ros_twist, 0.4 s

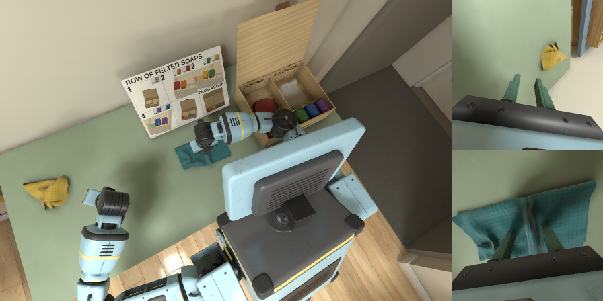R 509 57 834, 0 0 -100, -8 -100 0, 54. L 478 504 976, 38 43 -81, 58 58 58, 30. Base. Camera 225 214 1868, 22 -23 -95, -48 -87 10

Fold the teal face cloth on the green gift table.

right_twist: {linear: {x: 0.001, y: 0.000, z: 0.000}, angular: {x: 0.00, y: 0.00, z: 0.00}}
right_gripper: {position: 0.049}
left_twist: {linear: {x: 0.000, y: 0.000, z: 0.000}, angular: {x: 0.00, y: 0.00, z: 0.00}}
left_gripper: {position: 0.030}
cmd_vel: {linear: {x: 0.000, y: 0.000}, angular: {z: 0.000}}
